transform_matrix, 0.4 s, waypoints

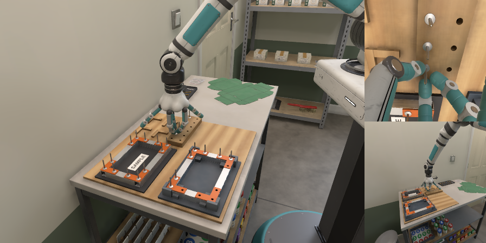R 642 -59 51, 0 0 -100, -31 95 0, 12, tips 0 -14 146, 112 -37 130, 9 11 147, -8 12 147, -112 -36 129. Base. Camera 576 779 560, 4 -87 -50, -100 -3 -3
matrix: -0.952 -0.307 0.001 0.642 -0.307 0.952 0.000 -0.059 -0.001 0.000 -1.000 0.051; gripper: 0.012; thumb: 0.000 -0.014 0.146; index: 0.112 -0.037 0.130; middle: 0.009 0.011 0.147; ring: -0.008 0.012 0.147; little: -0.112 -0.036 0.129
base: 0.000 0.000 0.000

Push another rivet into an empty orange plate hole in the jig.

matrix: -0.952 -0.307 0.001 0.641 -0.307 0.952 0.001 -0.059 -0.001 0.001 -1.000 0.051; gripper: 0.002; thumb: 0.000 -0.009 0.147; index: 0.113 -0.037 0.130; middle: 0.005 0.007 0.147; ring: -0.005 0.006 0.147; little: -0.112 -0.036 0.130
